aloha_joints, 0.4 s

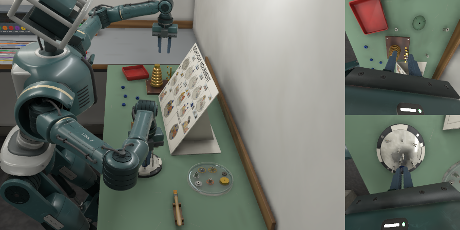R joints 87 47 -92 129 -94 88 -22, 336 -148 50, 0 1 -100, 97 24 0, 7. L joints 106 78 -91 88 93 -104 -87, 419 498 173, 0 -1 -100, 99 -12 1, 30. Torso joints 328. Base. Camera 329 -1206 935, 7 83 -55, 100 -5 5
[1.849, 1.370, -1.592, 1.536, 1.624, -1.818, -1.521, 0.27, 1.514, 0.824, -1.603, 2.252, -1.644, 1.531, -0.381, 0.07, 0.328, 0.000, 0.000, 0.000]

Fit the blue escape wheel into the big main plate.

[1.845, 1.372, -1.594, 1.539, 1.623, -1.812, -1.520, 0.27, 1.495, 0.823, -1.627, 2.247, -1.678, 1.510, -0.382, 0.00, 0.331, 0.000, 0.000, 0.000]
